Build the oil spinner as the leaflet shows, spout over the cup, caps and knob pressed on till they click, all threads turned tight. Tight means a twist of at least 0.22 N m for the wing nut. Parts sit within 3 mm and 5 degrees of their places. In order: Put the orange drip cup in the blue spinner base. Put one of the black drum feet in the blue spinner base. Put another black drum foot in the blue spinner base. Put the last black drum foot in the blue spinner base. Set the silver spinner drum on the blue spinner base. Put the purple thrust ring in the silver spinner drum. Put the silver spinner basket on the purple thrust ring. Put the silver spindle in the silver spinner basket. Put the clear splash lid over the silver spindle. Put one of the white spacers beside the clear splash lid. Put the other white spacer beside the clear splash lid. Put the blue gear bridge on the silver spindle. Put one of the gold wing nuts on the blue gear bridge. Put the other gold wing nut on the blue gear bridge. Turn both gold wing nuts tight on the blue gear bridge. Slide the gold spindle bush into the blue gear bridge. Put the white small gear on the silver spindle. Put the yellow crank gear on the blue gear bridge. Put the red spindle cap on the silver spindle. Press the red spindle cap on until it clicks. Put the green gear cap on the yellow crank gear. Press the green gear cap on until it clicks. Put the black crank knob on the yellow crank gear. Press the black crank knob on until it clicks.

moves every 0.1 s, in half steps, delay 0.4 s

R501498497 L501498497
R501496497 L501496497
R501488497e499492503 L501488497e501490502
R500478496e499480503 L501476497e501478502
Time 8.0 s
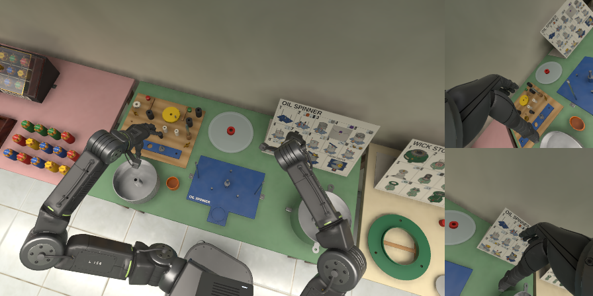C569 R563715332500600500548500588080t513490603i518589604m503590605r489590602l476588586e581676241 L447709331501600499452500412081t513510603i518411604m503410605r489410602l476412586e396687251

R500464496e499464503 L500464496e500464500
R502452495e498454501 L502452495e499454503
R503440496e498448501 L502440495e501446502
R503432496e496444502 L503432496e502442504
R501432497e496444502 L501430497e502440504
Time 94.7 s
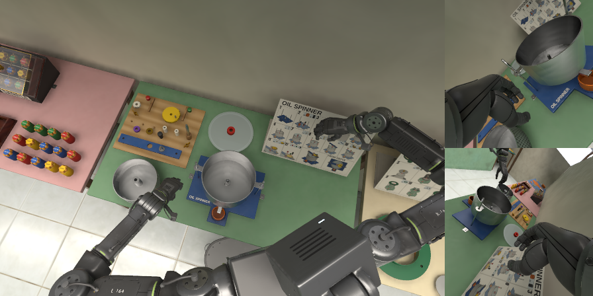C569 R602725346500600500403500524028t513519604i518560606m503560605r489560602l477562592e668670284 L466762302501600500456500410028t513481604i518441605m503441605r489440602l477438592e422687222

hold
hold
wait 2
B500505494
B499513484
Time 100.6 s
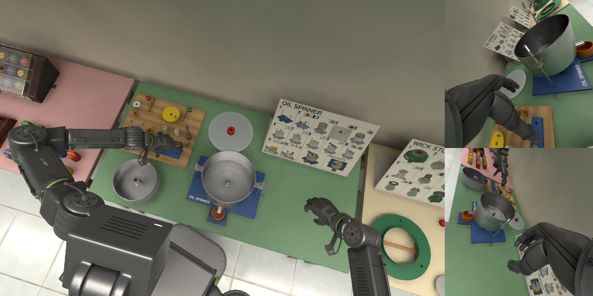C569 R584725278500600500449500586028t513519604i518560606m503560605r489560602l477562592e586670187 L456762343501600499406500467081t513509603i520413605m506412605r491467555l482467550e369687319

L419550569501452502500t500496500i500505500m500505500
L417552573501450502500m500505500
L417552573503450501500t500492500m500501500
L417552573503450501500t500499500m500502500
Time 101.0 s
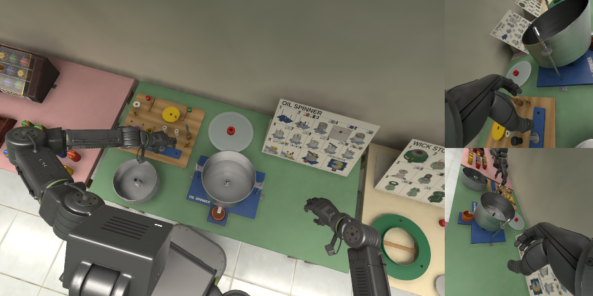C569 R584725278500600500449500586028t513519604i518560606m503560605r489560602l477562592e586670187 L448768351501600498413500451052t513492604i520428605m506426605r491467555l482467550e367687317

L417552573503450501500
L417552573501450502500
L419552572500450500500
L419552572500450500500
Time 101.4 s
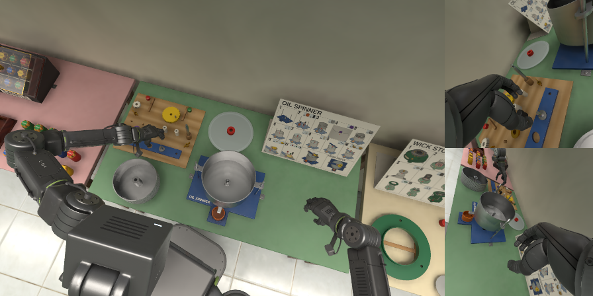C569 R584725278500600500449500586028t513519604i518560606m503560605r489560602l477562592e586670187 L435776363501600499429500429044t513487604i520431605m506430605r491467555l482467550e366689315

L418554570503450501500
L417552573503450501500
L419554569501450502500
L434554559501454502500
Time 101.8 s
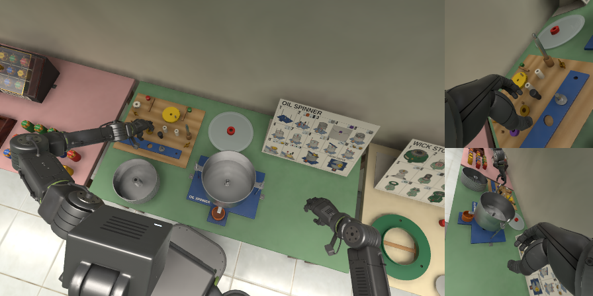C569 R584725278500600500449500586028t513519604i518560606m503560605r489560602l477562592e586670187 L424784373501600499448499415046t513489604i520431605m506431605r491467555l482467550e367692315

L451554543501460502500
L471552525501470502500
L485548510501478502500
L495532503
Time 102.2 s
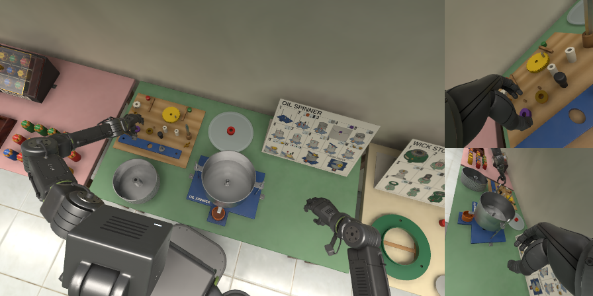C569 R584725278500600500449500586028t513519604i518560606m503560605r489560602l477562592e586670187 L410793386501600499476499403046t513489604i520431605m506431605r491467555l482467550e373701315

hold
hold
hold
L499500498
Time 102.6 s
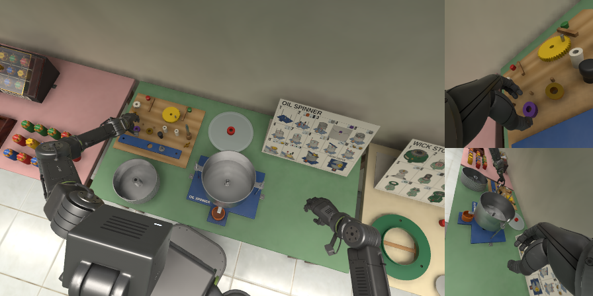C569 R584725278500600500449500586028t513519604i518560606m503560605r489560602l477562592e586670187 L406801389500600499489499401046t513489604i520431605m506431605r491467555l482467550e378708315

hold
L499506498t500495500i500505500m500505500
L498518496
L498526496i500505500m500505500
L501528497t500496500i500505500m500505500
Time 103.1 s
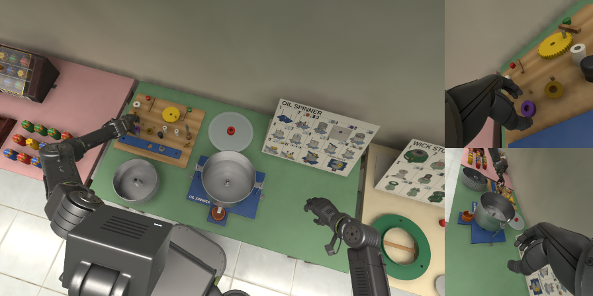C569 R584725278500600500449500586028t513519604i518560606m503560605r489560602l477562592e586670187 L406802389500600500490500400046t513489604i520431605m506431605r491467555l482467550e378709315

L499520498501498502500t500497500i500505500m500505500
Lt500496500i500505500m500505500
Lt500496500i500505500m500505500
Lt500496500i500505500m500505500
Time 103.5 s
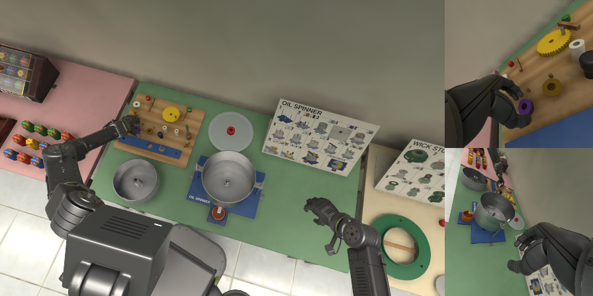C569 R584725278500600500449500586028t513519604i518560606m503560605r489560602l477562592e586670187 L406805389500600500490500400035t513485604i520437605m506437605r491467555l482467550e381712315

Lt500501500i500506500m500505500
Lt500494499i500503499m500502499
Lt501486497i499505498m499504498r500500498l501500498
Lt502479494i499506497m499505497
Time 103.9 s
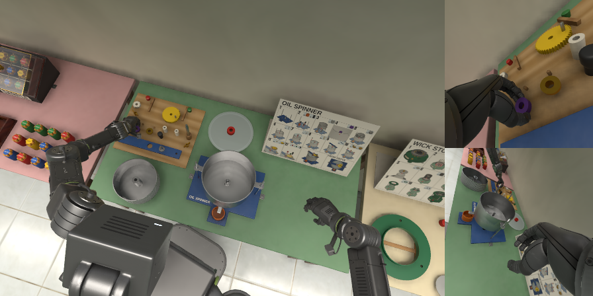C569 R584725278500600500449500586028t513519604i518560606m503560605r489560602l477562592e586670187 L406807389499600500491500400027t513482605i520443606m506442605r491467555l482467550e382713315

L499496498t502481495i499507498m500506498r500500497
L499478498500502500500i499509498m500509497l501500498e485480506
L501456497i499510498r500500498e472464506
L511442494500506500500r500500498l500500498
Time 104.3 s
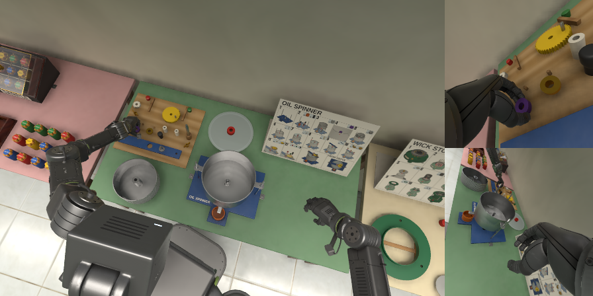C569 R584725278500600500449500586028t513519604i518560606m503560605r489560602l477562592e586670187 L406807389499600500491500400025t513481604i520444605m505443605r491467554l482467549e382713315

L528438489500510500500r500500498l500500498
L560442481499514498500
L590444473499516498500r500500498l500500498
L614446467499518498500
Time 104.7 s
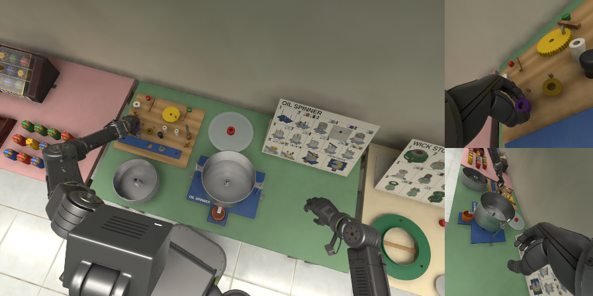C569 R584725278500600500449500586028t513519604i518560606m503560605r489560602l477562592e586670187 L407802389499600500490500401023t513479604i520444605m505443605r492467552l483467547e378709315

L624444464502520499500
L629444461502520499500r500499499l500499499
L631444460502522499500
L630444458500520500500
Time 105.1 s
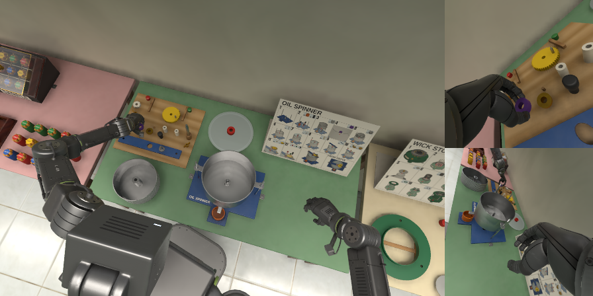C569 R583725278500600500449500586028t513519604i518560606m503560605r489560602l477562592e586670187 L418793385499600500482500402023t513479604i520444605m505443605r492467549l482467545e375705316

L629442457499522498500e533508523
L626442451499522498500i498509497r500499499l500499499
L626444447499522498500
L622444440500522500500
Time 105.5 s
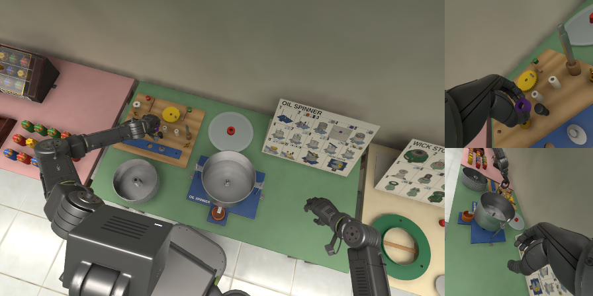C569 R584725278500600500449500586028t513519604i518560606m503560605r489560602l477562592e586670187 L437786380499600501472500404023t513479604i520444605m505443605r492466549l482466544e377705317

L619444435500520500500
L616444429500520500500r499499499
L612444425500520500500e556520519
L608446418499522498500e559518520
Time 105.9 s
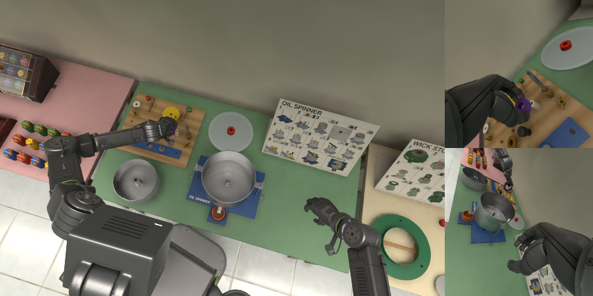C569 R584725278500600500449500586028t513519604i518560606m503560605r489560602l477562592e586670187 L459776371500600500460500408023t513479604i520444605m505443605r492465548l481465543e384708321

L605446413499522498500
L602446408499522498500
L598446405500520500500
L595446402500520500500
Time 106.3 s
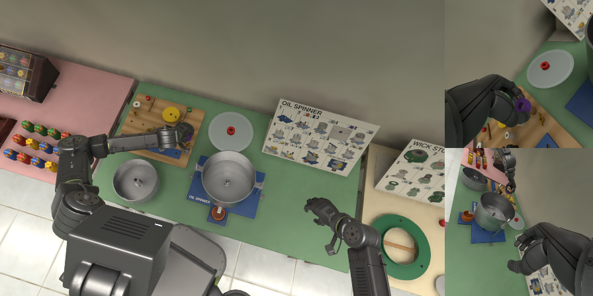C569 R584725278500600500449500586028t513519604i518560606m503560605r489560602l477562592e586670187 L476768361499600500451500413023t513479604i520444605m505443605r491464547l481465543e390711322

L594448401500520500500e586516512
L596448400499522498500e594494526
L596452400499522498500e601458547
L588472406499524498500e599444551
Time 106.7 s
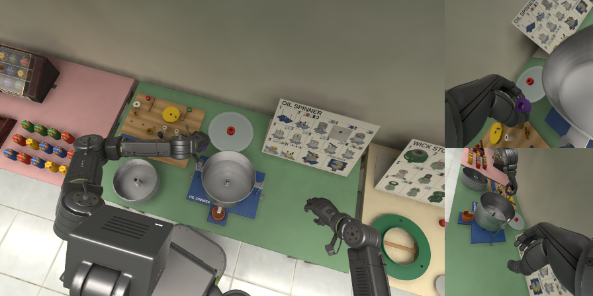C569 R584725278500600500449500586028t513519604i518560606m503560605r489560602l477562592e586670187 L494759345499600500440500420023t513479604i520444605m505443605r491464547l481465543e404716325

L577498417500524500500e590448540
L557544437498524501500e563478516
L536582457498524501500e537508493
L517612477499522498500e513528482
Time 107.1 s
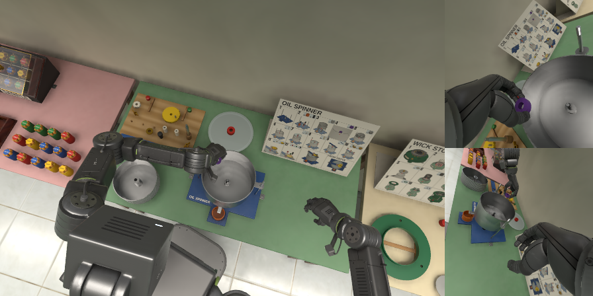C569 R584725277500600500449500586028t513519604i518560606m503560605r489560602l477562592e586670187 L509752329500600500431500428023t513479604i520444605m505443605r491464547l481465543e419712330

L505624488499520498500e499544469
L498612496499516498500e494544469
L496590497500512500500
L496556500
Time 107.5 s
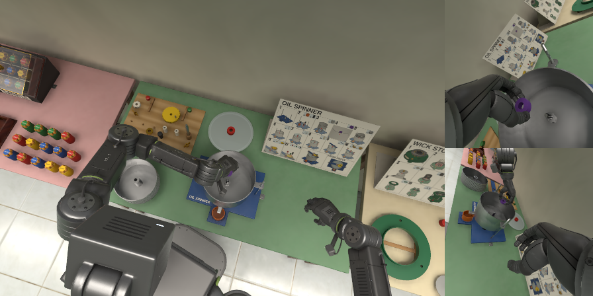C569 R584725277500600500449500586028t513519604i518560606m503560605r489560602l477562592e586670187 L517759321499600500423499436023t513479604i520444605m505443605r491464547l481465543e427710332

hold
hold
hold
L497500499
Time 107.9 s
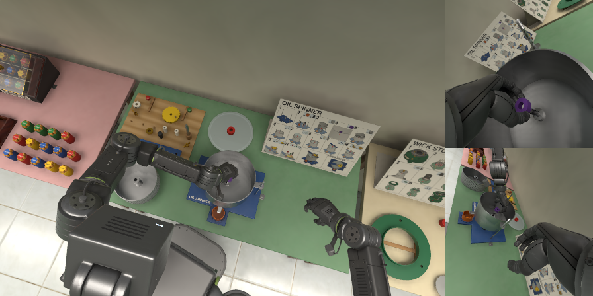C569 R584725278500600500449500586028t513519604i518560606m503560605r489560602l477562592e586670187 L518777320499600500418500443023t513479604i520444605m505443605r491464547l481465543e427717327

hold
L496502497
L496508497502500499500
L494514497
L496518497
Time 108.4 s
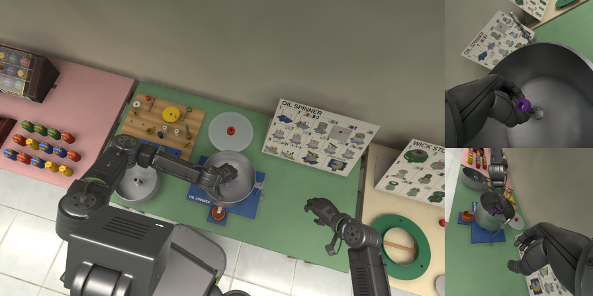C569 R584725278500600500449500586028t513519604i518560606m503560605r489560602l477562592e586670187 L518778320500600500418500443023t513479604i520444605m505443605r491464547l481465543e426717326

L496522497
L497526499
L497532499
L497536499
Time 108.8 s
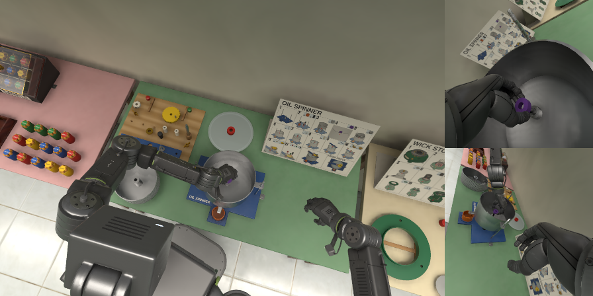C569 R584725278500600500449500586028t513519604i518560606m503560605r489560602l477562592e586670187 L517780320500600501418500443023t513479604i520444605m505443605r491464547l481465543e426718326

L497536499
L497530499
L497520499
hold
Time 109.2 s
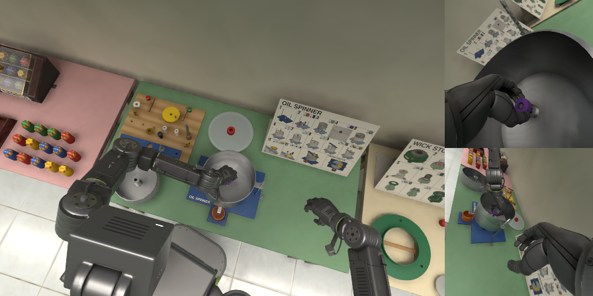C569 R584725278500600500449500586028t513519604i518560606m503560605r489560602l477562592e586670187 L517785320500600501418500443023t513479604i520444605m505443605r491464547l481465543e427720324

hold
hold
hold
hold
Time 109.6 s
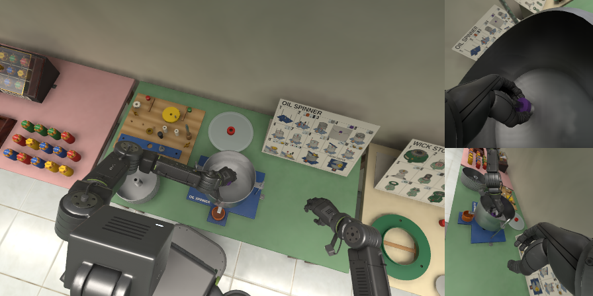C569 R584725278500600500449500586028t513519604i518560606m503560605r489560602l477562592e586670187 L517789320500600501418500443023t513479604i520444605m505443605r491464547l481465543e427722323

hold
L496500500
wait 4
Lt500491498i499505499m500504499
L498498501t501500500i500501500m500501500
L498496501t500501500i500499500m500499500
L497492499t500501500i500498500m500498500
L497474499t500501500i500497500m500497500
L497450499t500502500i500497500m500497500e496478518
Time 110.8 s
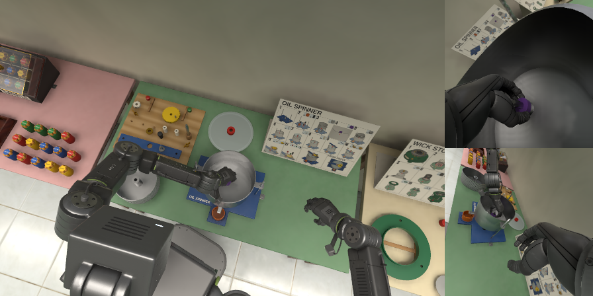C569 R584725277500600500449500586028t513519604i518560606m503560605r489560602l477562592e586670187 L517789320500600501418500443025t513481604i520444605m505443605r491464547l481465543e427722322

L497414499t500508500i500491500m500492500r500500502l501501502e494466531
L497386499t500512500i500487500m500488500r500501503l500501502e493456538
L497366499t500510500r500501506l501502505e494450540
L496356500l500501503e497446540
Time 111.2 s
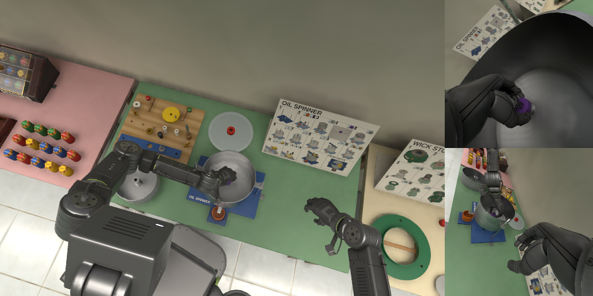C569 R584725278500600500449500586028t513519604i518560606m503560605r489560602l477562592e586670187 L517787320500600501418500443029t513482604i520441605m505440605r491464547l481465543e427722323

L488356507e493442541
L476362518500500500500m500499500r500500502l500500501e481438540
L455388538l500500501e456440536
L434420559r500500502e429444528
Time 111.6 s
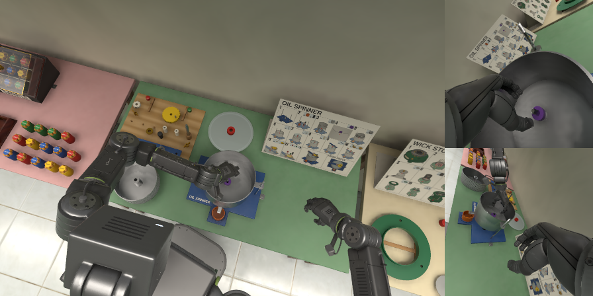C569 R584725278500600500449500586028t513519604i518560606m503560605r489560602l477562592e586670187 L517770320500600501418501443051t513493604i520429605m505429605r491466551l482467546e426716328

L413464579500498500500l501500501e404452516
L400498589l501500501
L391522587r500501501
L380532577l500500501
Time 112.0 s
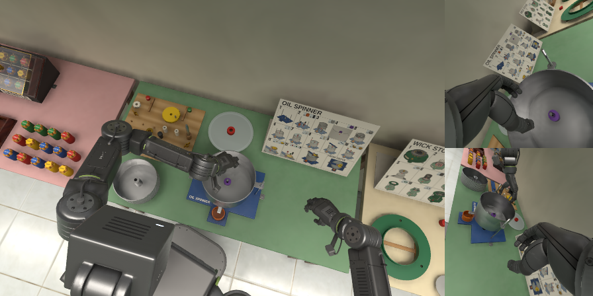C569 R584725277500600500449500586028t513519604i518560606m503560605r489560602l477562592e586670187 L513750324500600501418501443054t513494604i520428605m505428605r491466554l481467548e423706334

L370536555
L362536532
L357534505
L356530483
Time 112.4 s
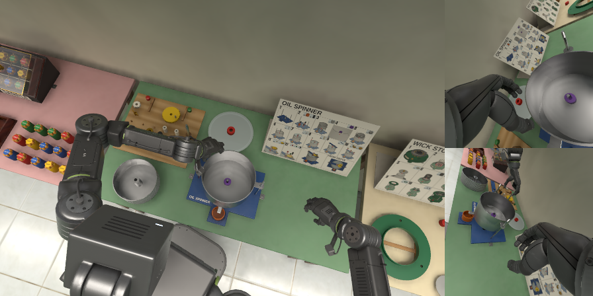C569 R584725278500600500449500586028t513519604i518560606m503560605r489560602l477562592e586670187 L496750339501600501418501443054t513494604i520428605m505428605r491466556l482467549e401699335

L358526466498500501500
L360526453
L362524448
L363524445
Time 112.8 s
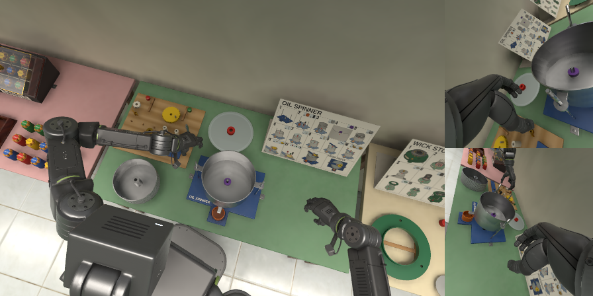C569 R584725278500600500449500586028t513519604i518560606m503560605r489560602l477562592e586670187 L474755343501600501418501442054t513494604i520428605m505428605r491467556l482467550e381693327

L363522445
L362522443
L362524443
L365526446
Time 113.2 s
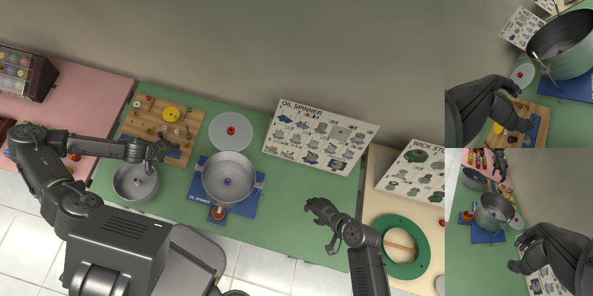C569 R584725278500600500449500586028t513519604i518560606m503560605r489560602l477562592e586670187 L455759337501600501418501442054t513494604i520428605m505428605r491467556l482467550e368686319

L381542449498500501500
L401562456
L433592469
L461610483498500501500
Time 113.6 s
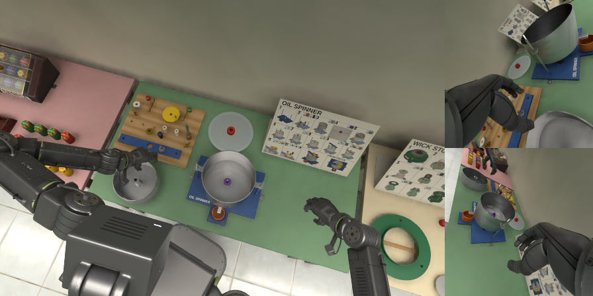C569 R584725278500600500449500586028t513519604i518560606m503560605r489560602l477562592e586670187 L430763328501600501419501442054t513494604i520428605m505428605r491467556l482467550e356669306

L484606491
L494586497
L498552496
L498526496
